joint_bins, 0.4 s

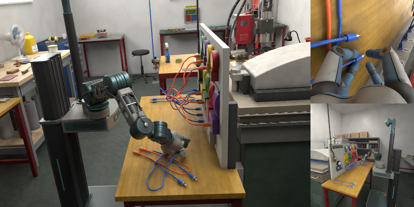R joints 68 -16 62 80 -61 43 -29, 522 -278 827, 31 65 -70, 85 14 51, 33, tips 0 -25 157, 26 0 157, 0 27 157, -24 0 157. Torso joints 582. Base. Camera 523 -1461 1522, -8 93 -36, 100 6 -7

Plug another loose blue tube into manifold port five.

128 128 129 127 128 129 127 42 128 127 128 124 128 128 128 124 128 126 128 128 128 128 128 128
